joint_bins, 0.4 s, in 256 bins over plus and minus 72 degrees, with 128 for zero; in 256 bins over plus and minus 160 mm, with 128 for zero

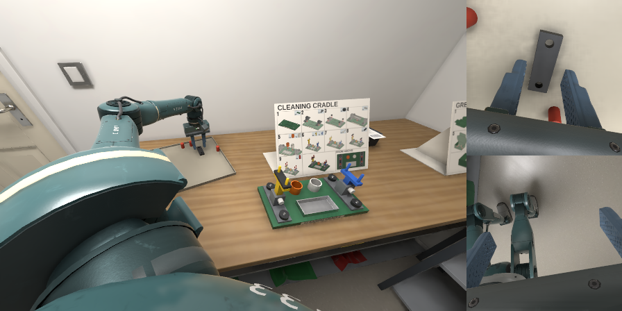R joints -4 124 30 112 131 -97 36, 329 -318 321, 0 0 -100, 0 -100 0, 110. L joints 93 82 -105 60 -84 80 51, 378 665 39, 0 0 -100, -96 28 0, 38. Torso joints 324. Base. Head 49 37. Camera 86 66 466, 52 61 -60, 76 -65 0

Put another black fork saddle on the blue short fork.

128 128 128 128 128 128 128 255 126 127 127 127 129 126 128 88 128 128 128 128 128 128
